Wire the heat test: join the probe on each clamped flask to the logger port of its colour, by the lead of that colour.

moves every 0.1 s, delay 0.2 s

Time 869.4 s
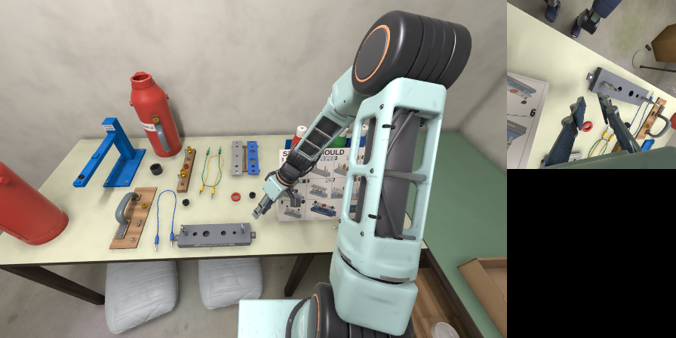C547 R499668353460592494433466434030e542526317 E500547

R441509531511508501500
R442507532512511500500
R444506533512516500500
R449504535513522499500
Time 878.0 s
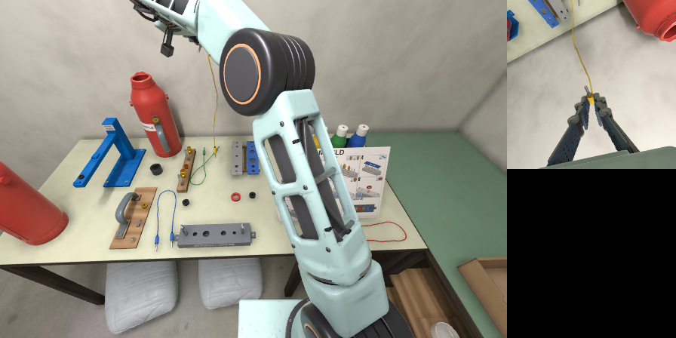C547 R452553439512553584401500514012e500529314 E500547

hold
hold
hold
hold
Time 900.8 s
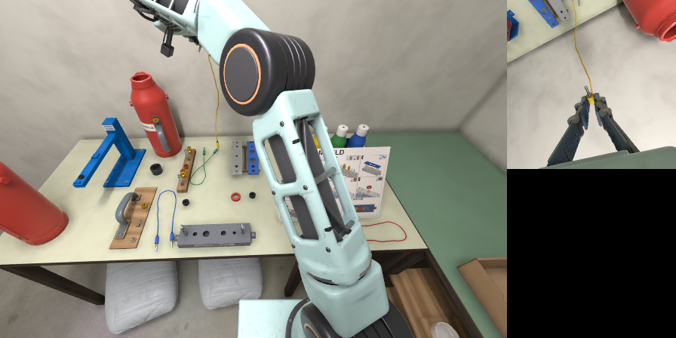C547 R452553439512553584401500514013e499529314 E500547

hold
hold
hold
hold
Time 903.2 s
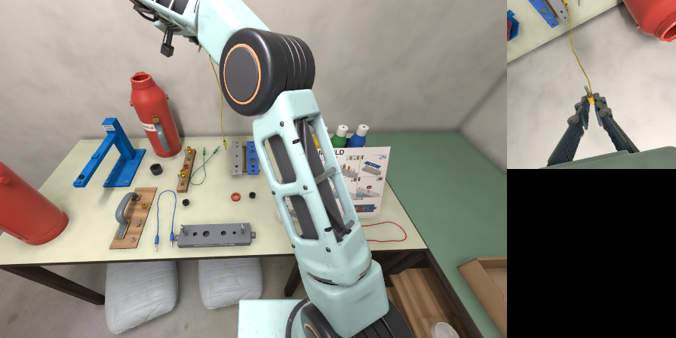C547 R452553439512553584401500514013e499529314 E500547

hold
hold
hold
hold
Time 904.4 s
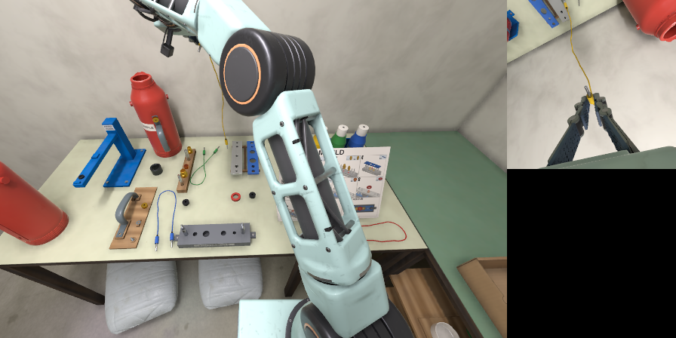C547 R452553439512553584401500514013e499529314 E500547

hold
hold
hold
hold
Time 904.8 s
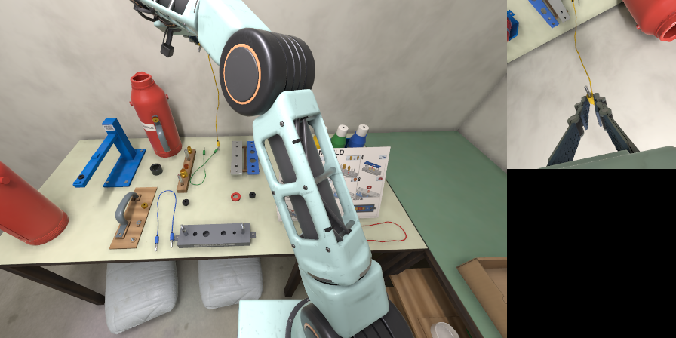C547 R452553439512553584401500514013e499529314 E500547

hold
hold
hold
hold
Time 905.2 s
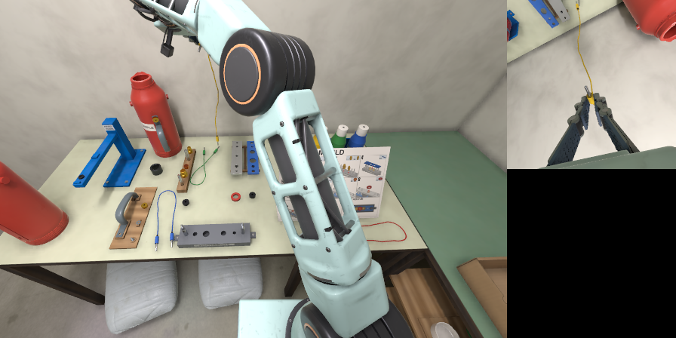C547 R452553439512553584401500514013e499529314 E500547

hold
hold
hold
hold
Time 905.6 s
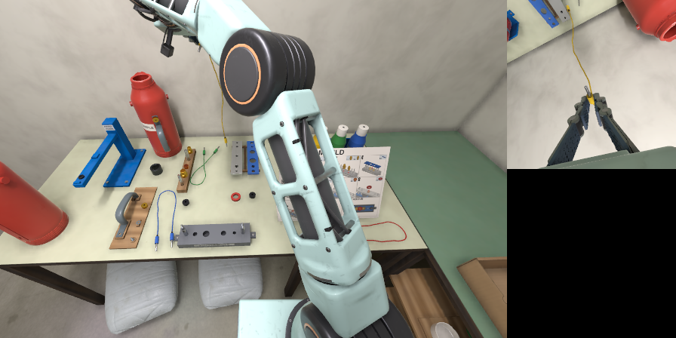C547 R452553439512553584401500514013e499529314 E500547

hold
hold
hold
hold
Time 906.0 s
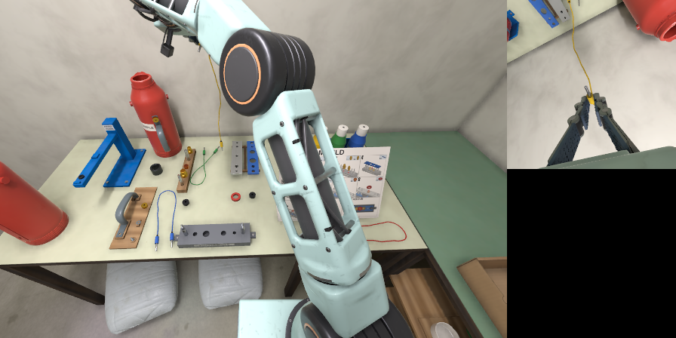C547 R452553439512553584401500514013e499529314 E500547

hold
hold
hold
hold
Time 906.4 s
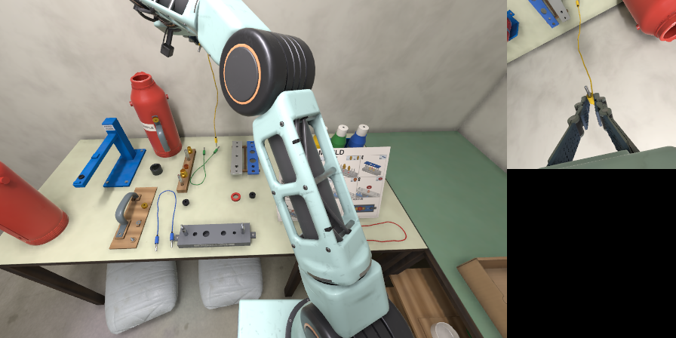C547 R452553439512553584401500514013e500529314 E500547

hold
hold
hold
hold
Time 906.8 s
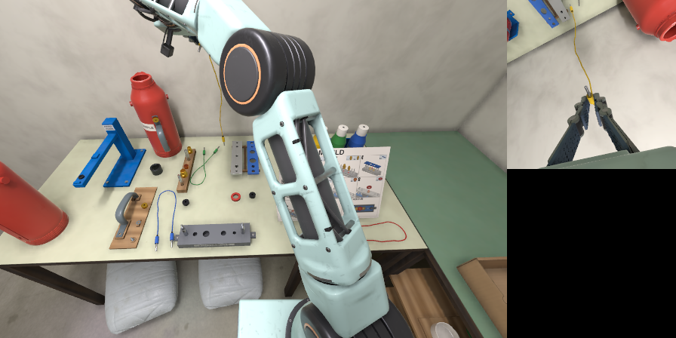C547 R452553439512553584401500514013e499529314 E500547

hold
hold
hold
hold
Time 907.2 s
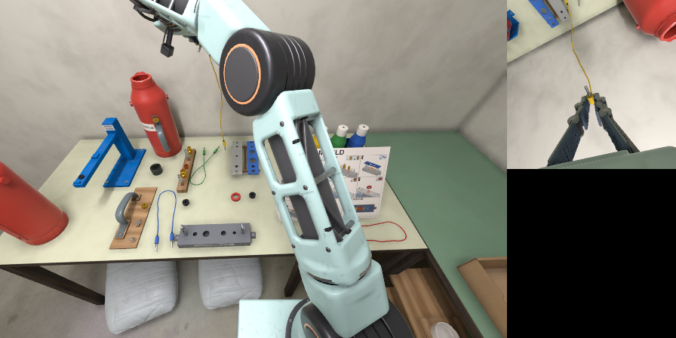C547 R452553439512553584401500514013e499529314 E500547

hold
hold
hold
hold
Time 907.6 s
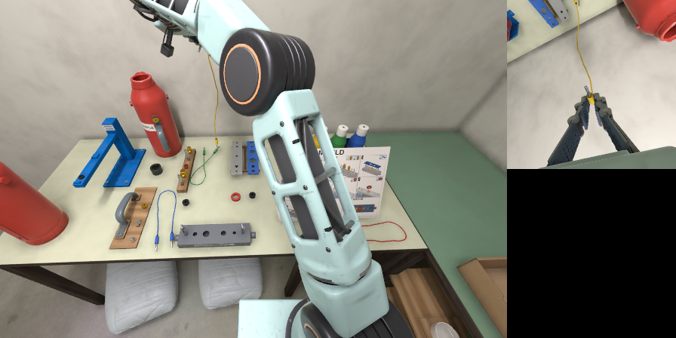C547 R452553439512553584401500514013e500529314 E500547

hold
hold
hold
hold
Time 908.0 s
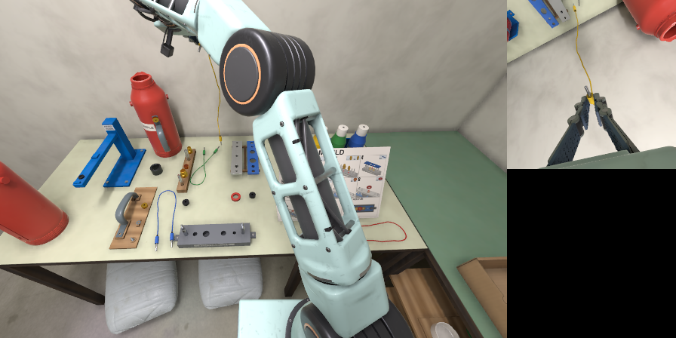C547 R452553439512553584401500514013e499529314 E500547

hold
hold
hold
hold
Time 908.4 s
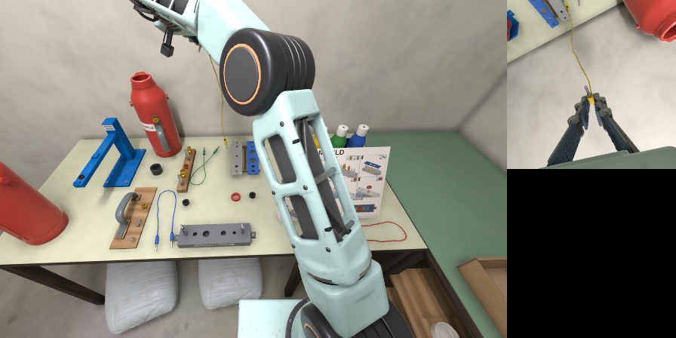C547 R452553439512553584401500514013e499529314 E500547

hold
hold
hold
hold
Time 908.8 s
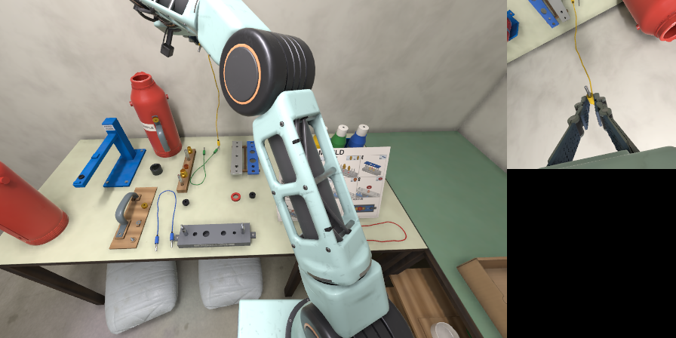C547 R452553439512553584401500514013e499529314 E500547

hold
hold
hold
hold
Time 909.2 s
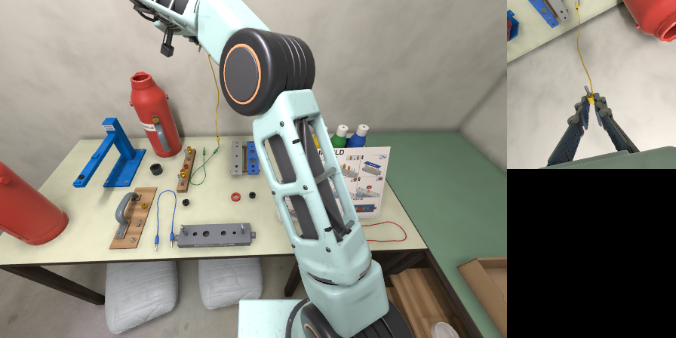C547 R452553439512553584401500514013e499529314 E500547

hold
hold
hold
hold
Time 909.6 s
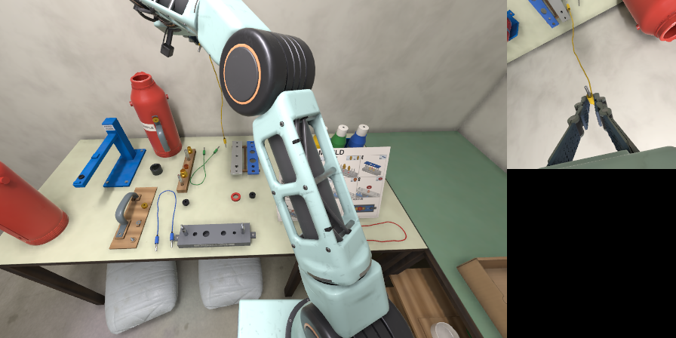C547 R452553439512553584401500514013e499529314 E500547

hold
hold
hold
hold
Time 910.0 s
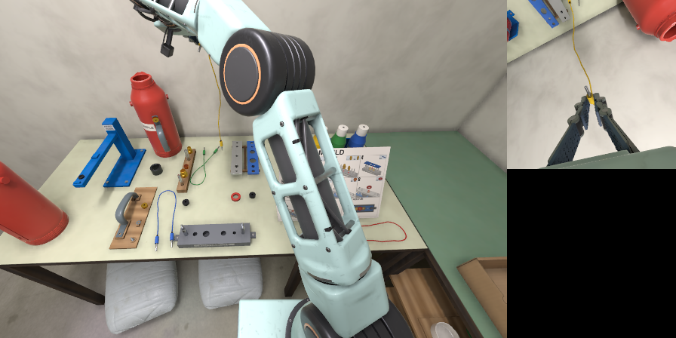C547 R452553439512553584401500514013e499529314 E500547

hold
hold
hold
hold
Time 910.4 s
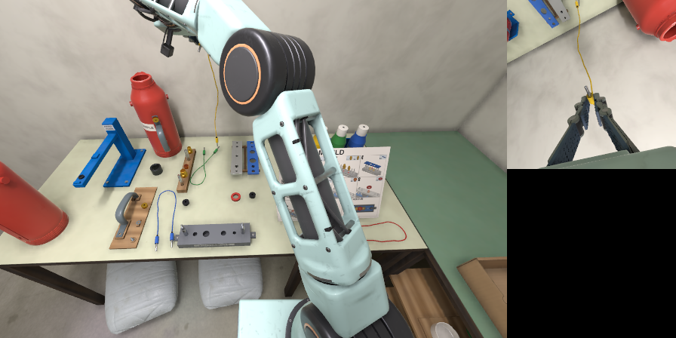C547 R452553439512553584401500514013e499529314 E500547

hold
hold
hold
hold
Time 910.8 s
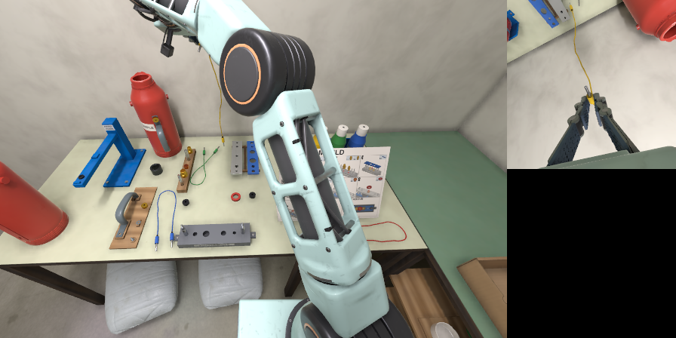C547 R452553439512553584401500514013e499529314 E500547

hold
hold
hold
hold
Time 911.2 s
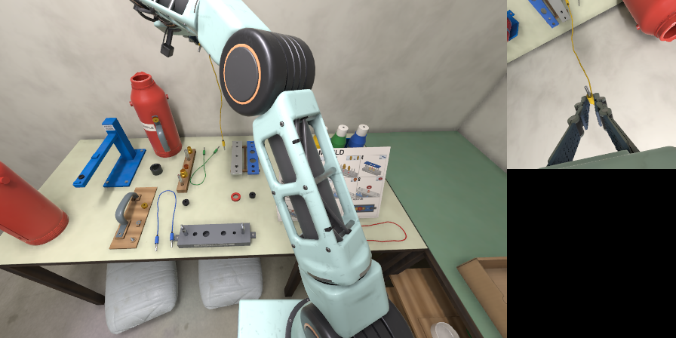C547 R452553439512553584401500514013e499529314 E500547

hold
hold
hold
hold
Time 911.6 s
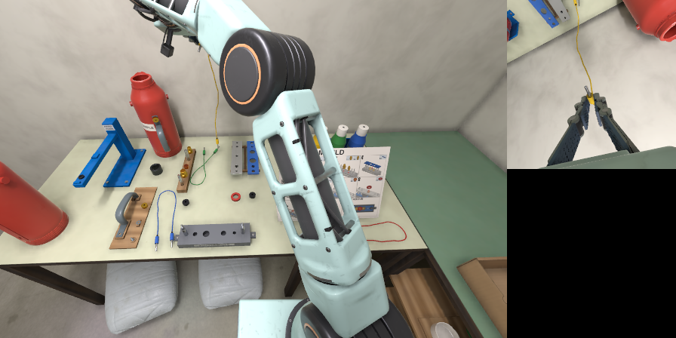C547 R452553439512553584401500514013e500529314 E500547

hold
hold
hold
hold
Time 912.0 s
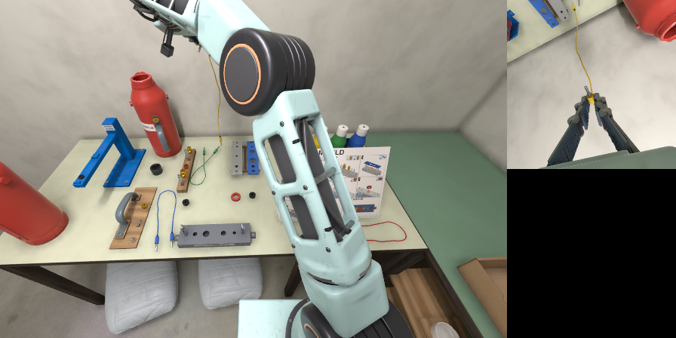C547 R452553439512553584401500514013e499529314 E500547

hold
hold
hold
hold
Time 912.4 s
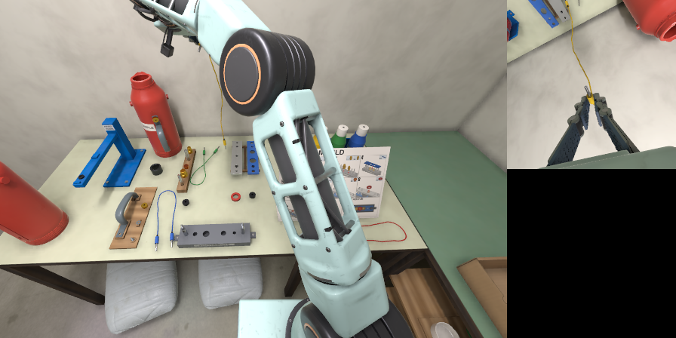C547 R452553439512553584401500514013e499529314 E500547

hold
hold
hold
hold
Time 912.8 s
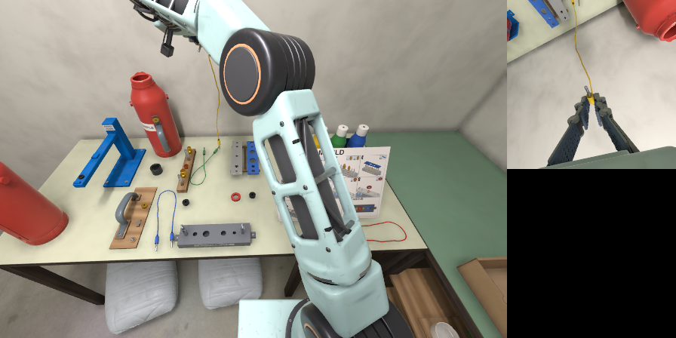C547 R452553439512553584401500514013e499529314 E500547

hold
hold
hold
hold
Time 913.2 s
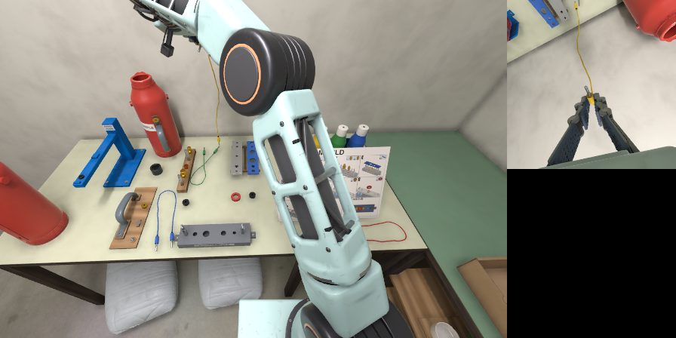C547 R452553439512553584401500514013e499529314 E500547

hold
hold
hold
hold
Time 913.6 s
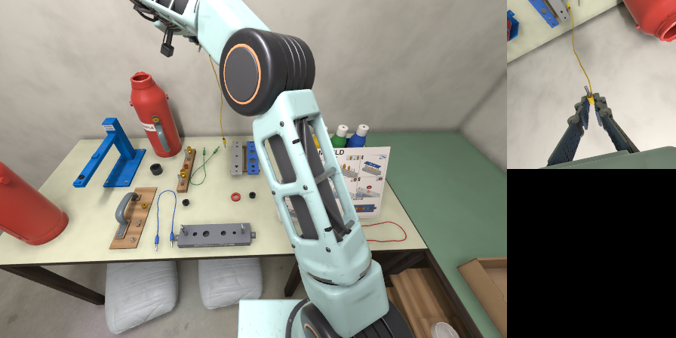C547 R452553439512553584401500514013e499529314 E500547

hold
hold
hold
hold
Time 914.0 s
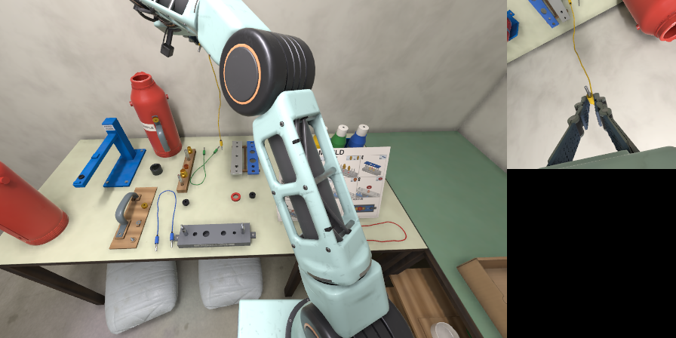C547 R452553439512553584401500514013e499529314 E500547

hold
hold
hold
hold
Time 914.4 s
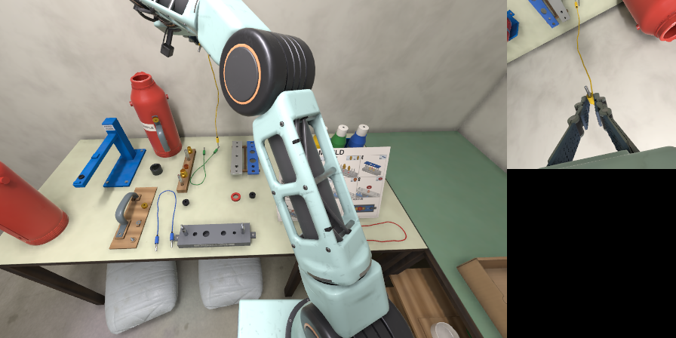C547 R452553439512553584401500514013e499529314 E500547

hold
hold
hold
hold
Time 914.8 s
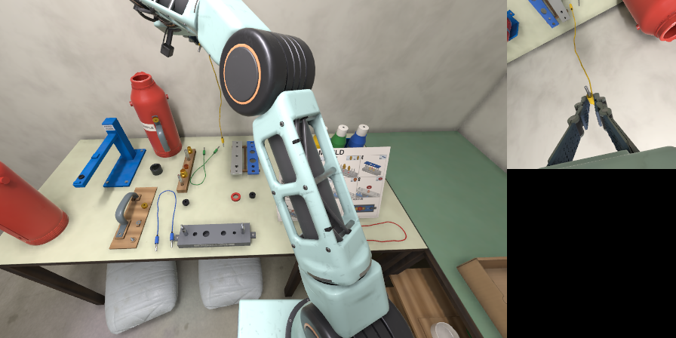C547 R452553439512553584401500514013e499529314 E500547

hold
hold
hold
hold
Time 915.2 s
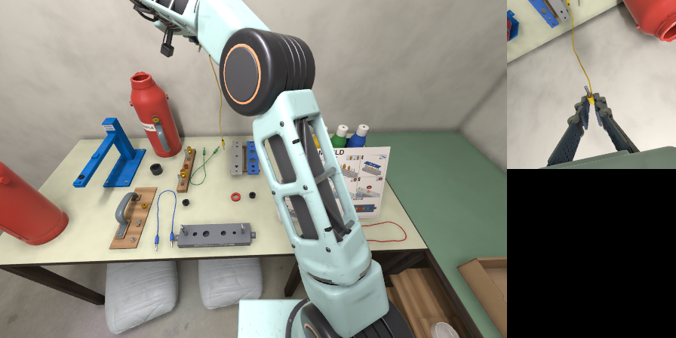C547 R452553439512553584401500514013e499529314 E500547

hold
hold
hold
hold
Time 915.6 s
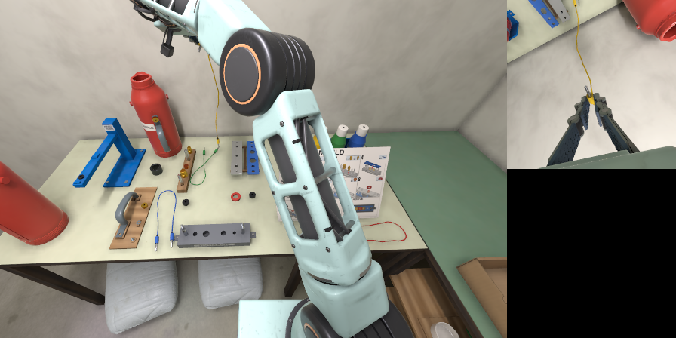C547 R452553439512553584401500514013e500529314 E500547

hold
hold
hold
hold
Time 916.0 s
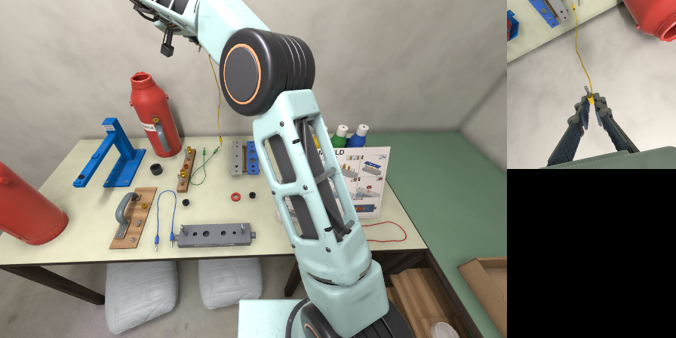C547 R452553439512553584401500514013e499529314 E500547

hold
hold
hold
hold
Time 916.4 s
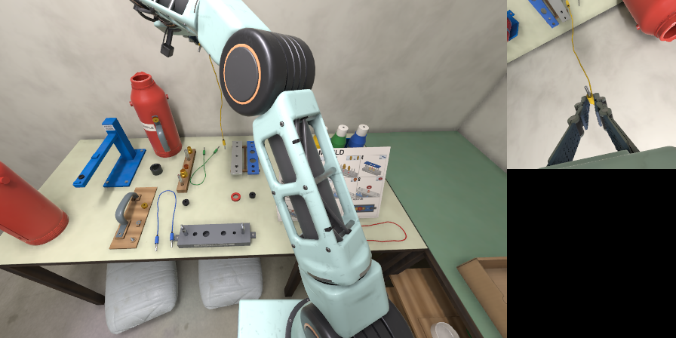C547 R452553439512553584401500514013e499529314 E500547

hold
hold
hold
hold
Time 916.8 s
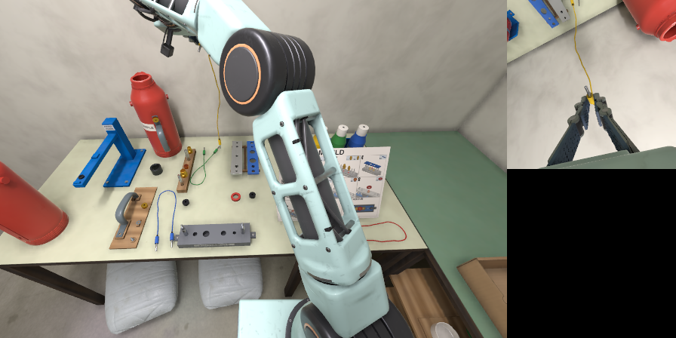C547 R452553439512553584401500514013e499529314 E500547

hold
hold
hold
hold
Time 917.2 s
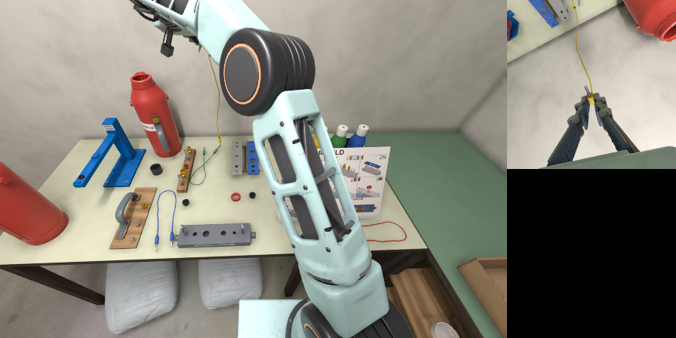C547 R452553439512553584401500514013e499529314 E500547

hold
hold
hold
hold
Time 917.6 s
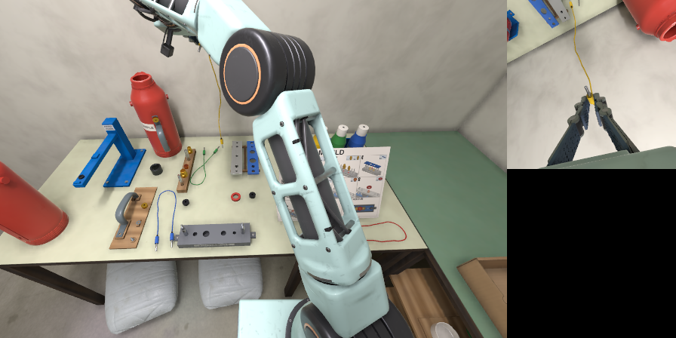C547 R452553439512553584401500514013e499529314 E500547

hold
hold
hold
hold
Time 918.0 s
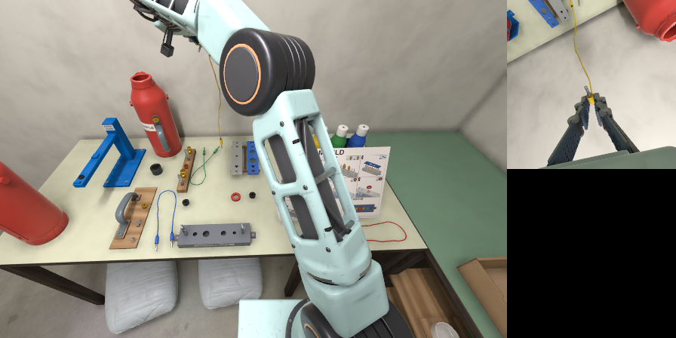C547 R452553439512553584401500514013e499529314 E500547

hold
hold
R505500502
R510500504
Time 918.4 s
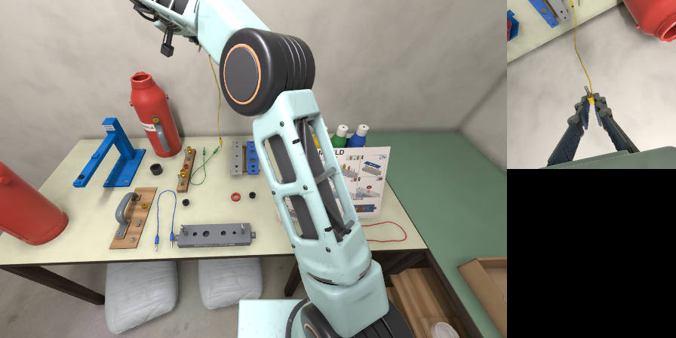C547 R452553439512553584401500514013e499529314 E500547

R517500506500501500500
R522500507500502500500
R526501509500503500500
R528501510499503500500
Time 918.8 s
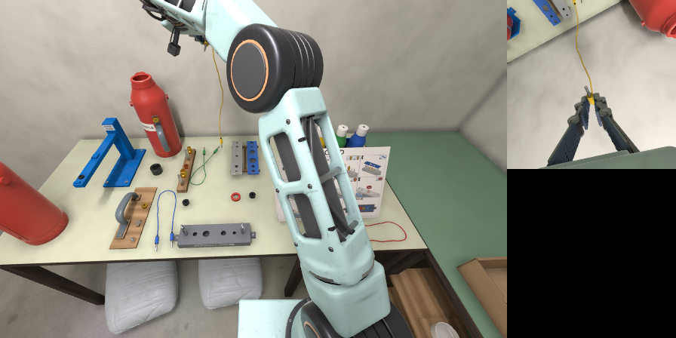C547 R458553441513553584401500515013e502528315 E500547

R529502511499503500500
R532503512500503500500
R538503514500503500500
R544502515499504500500
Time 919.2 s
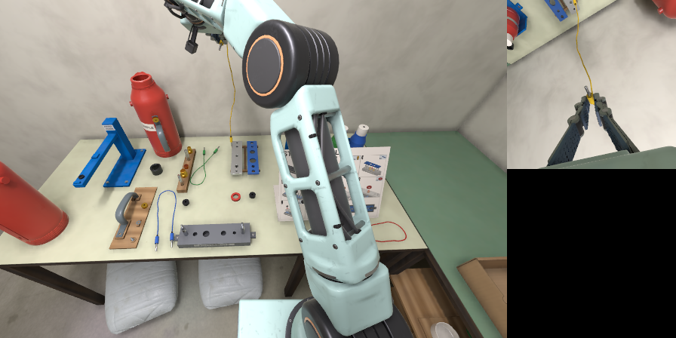C547 R470553446516554583402500520013e506528316 E500547

R548502516499505500500
R546503516500504500500
R541503513500504500500
R534504509500504500500
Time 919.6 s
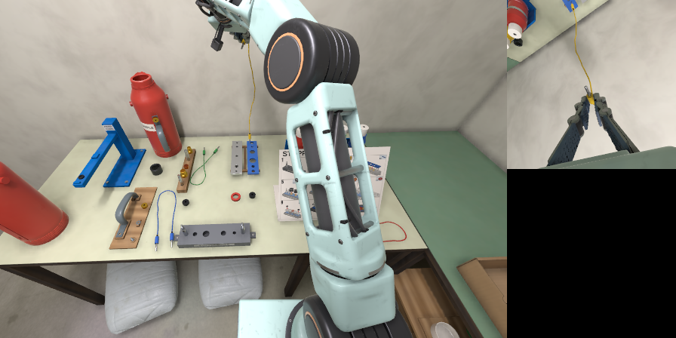C547 R487554452521555581403500525013e513528319 E500547

R529508506500503500500
R527513504500503499500e508498498
R527518499499503500500e508494494
R523524493499502500500e509490490
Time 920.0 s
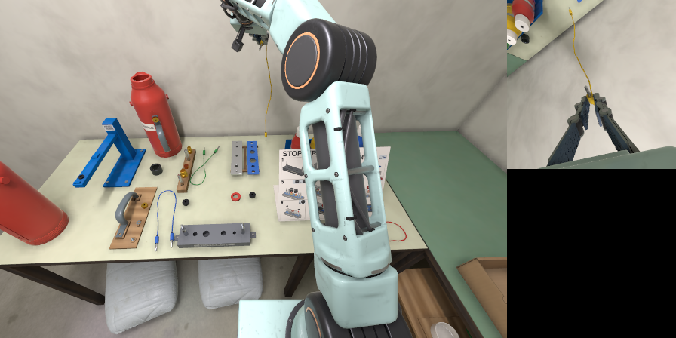C547 R504557457525555580405500530013e519529320 E500547

R517526486500502500500
R511529480
R504529475
R499531472498500500500
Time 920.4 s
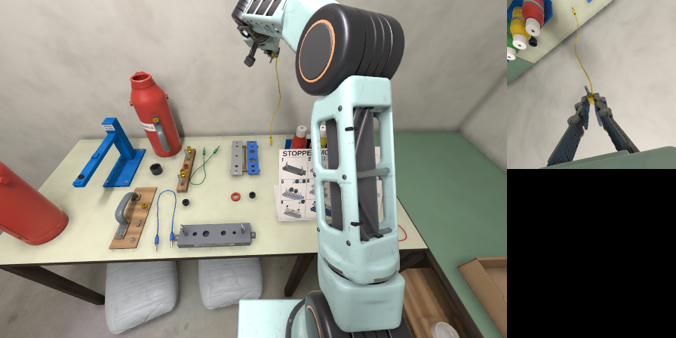C547 R513568453528555579406500533013e522524316 E500547

R497531469497499500500
R497532466497498501500
R496533460496497501500
R495534456496497501500
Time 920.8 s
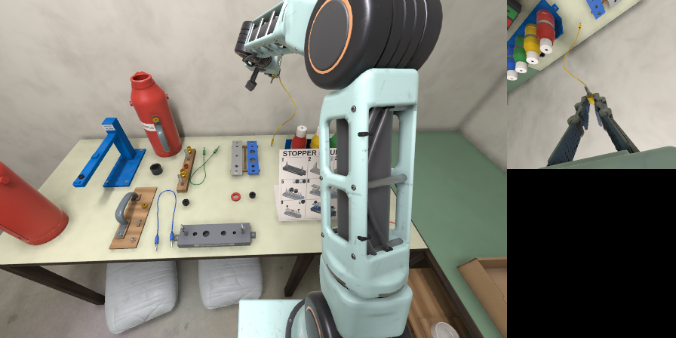C547 R513580442527556578405500532013e523518308 E500547

R494536455496497501500
R495537456495497501500
R495539456494496501500
R495541456494495502500
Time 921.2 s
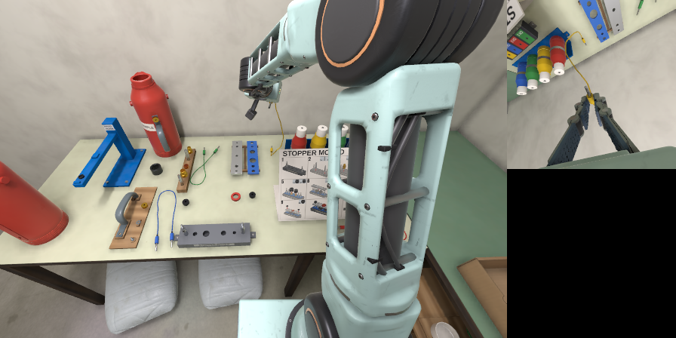C547 R511597421521561576404500527013e522512297 E500547

R496544457494495502500
R497547457493495501500
R498547458493495501500
R498547459493495501500
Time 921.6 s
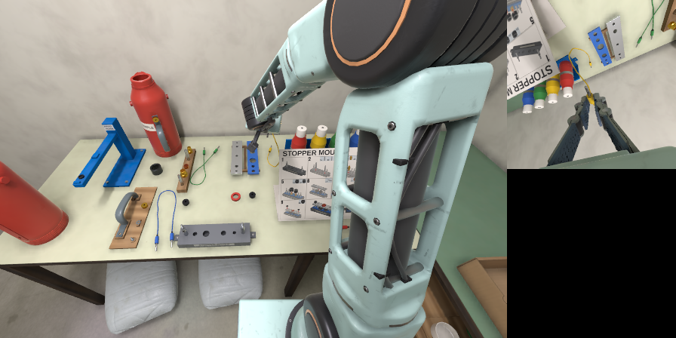C547 R509615402514567573402500519013e522509291 E500547

R499549463493495501500
R498550467493495501500
R498550472494495501500
R499548477496496500500
